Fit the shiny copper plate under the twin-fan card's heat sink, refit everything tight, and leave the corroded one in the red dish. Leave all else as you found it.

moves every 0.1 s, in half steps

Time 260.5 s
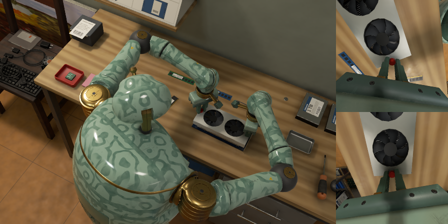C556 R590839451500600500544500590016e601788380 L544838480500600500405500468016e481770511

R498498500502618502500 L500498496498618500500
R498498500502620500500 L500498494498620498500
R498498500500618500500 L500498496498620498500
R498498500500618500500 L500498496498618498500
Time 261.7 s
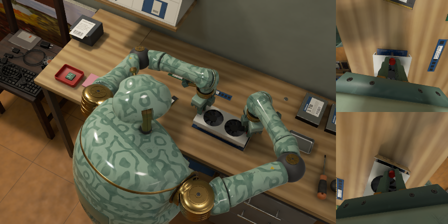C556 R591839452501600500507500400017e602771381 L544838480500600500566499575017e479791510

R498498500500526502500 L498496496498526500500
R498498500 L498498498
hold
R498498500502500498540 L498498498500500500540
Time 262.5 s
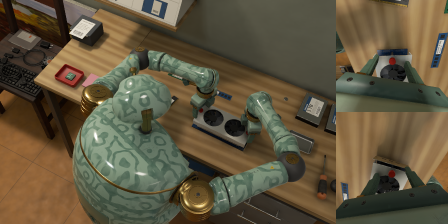C556 R590839452500600500501500400070e602770381 L544838479500600500570500571070e479792510

L498500500500500500500
R500494498 L498496500
R500476496 L498476500
R500456492 L494456502
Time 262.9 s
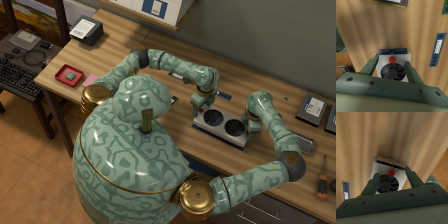C556 R591836451500600500501500400070e602769381 L544835480500600500570500571070e480790510

R507442474 L474444511
R514438454 L453440520
R520440439 L441440526
R522446433 L437446528
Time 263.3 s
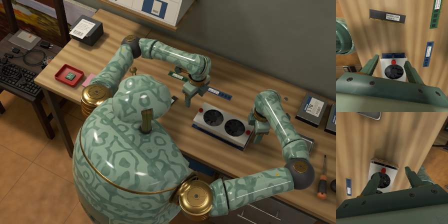C556 R594823441500600501501501400070e604762371 L534822484501600500570500571070e472781515

R518458441 L445456524
R511470458 L459470517
R509484478 L478484509
hold
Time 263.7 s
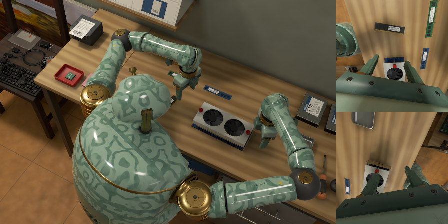C556 R597818434500600500501500400070e605758361 L527817487501600500570500571070e463776518

R500500498
hold
L498498500
hold
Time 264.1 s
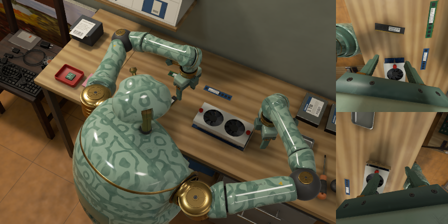C556 R597818434500600500501500400070e605758361 L527817487500600500570500571070e463776518

hold
hold
hold
hold
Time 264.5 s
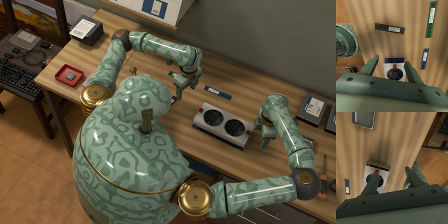C556 R597818434500600500501500400070e605758361 L527817487500600500570500571070e463776518

done
